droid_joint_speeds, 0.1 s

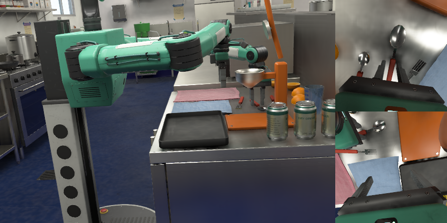R joints 93 25 -84 97 -86 97 -108, 576 -57 137, 0 0 -100, 0 -100 0, 110. L joints 88 11 -95 59 91 -84 -33, 728 37 16, 0 -1 -100, -99 -13 1, 32. Torso joints 588. Base. Camera 490 -1461 408, -10 96 -26, 99 8 -8

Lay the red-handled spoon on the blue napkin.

[-0.01, -0.01, 0.00, -0.02, 0.00, 0.00, -0.02, 0.00, -0.04, -0.02, 0.00, -0.07, -0.02, 0.02, -0.05, 0.71, 0.000, 0.000, 0.000, 0.00]
